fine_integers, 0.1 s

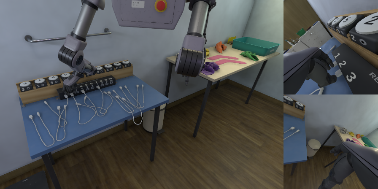R 190 -250 205, 0 0 -100, 100 0 0, 96, tips 15 -12 123, 26 105 124, 5 106 125, -16 106 122, -40 102 103. L 125 523 58, -2 2 -100, 66 -75 -3, 24, tips 14 -27 124, 22 -66 125, 5 -66 126, -12 -42 58, -28 -40 52. Base. Camera -812 -66 695, 84 8 -54, 12 -99 4
19042,-25049,20500,-22205,-22219,-6,9600,1501,-1204,12307,2592,10542,12444,500,10633,12532,-1610,10618,12174,-3972,10202,10319,12503,52336,5850,-29106,-10996,205,2395,1380,-2693,12428,2215,-6595,12541,500,-6580,12561,-1163,-4188,5842,-2764,-3981,5243,0,0,0

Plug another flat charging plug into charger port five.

19010,-25020,20481,-22206,-22220,-2,9600,1499,-1201,12307,2591,10539,12445,500,10631,12533,-1610,10615,12175,-3972,10200,10320,8661,53108,7449,-29453,-10398,177,2386,1480,-2793,12428,2191,-6639,12542,500,-6612,12565,-1163,-3988,6442,-2764,-3881,5743,10,11,-4
